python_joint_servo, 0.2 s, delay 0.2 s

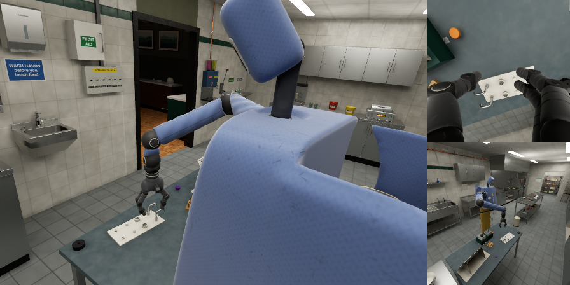R joints 96 34 -116 108 -68 -2 93, 705 -159 198, -1 0 -100, 34 94 -1, 70, tips 0 -47 177, 15 45 178, -15 45 178. Torso joints 905. Base. Camera -133 421 921, 60 -72 -34, -75 -66 8
arm.servo_j([1.675, 0.589, -2.018, 1.880, -1.181, -0.032, 1.617])
arm.gripper.move(0.070)
arm.move_thumb(0.000, -0.047, 0.177)
arm.move_index(0.015, 0.045, 0.178)
arm.move_middle(-0.015, 0.045, 0.178)
torso.move(0.905)
base.move(0.000, 0.000, 0.000)

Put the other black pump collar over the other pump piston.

arm.servo_j([1.622, 0.417, -2.017, 1.678, -1.146, -0.003, 1.226])
arm.move_index(0.015, 0.046, 0.179)
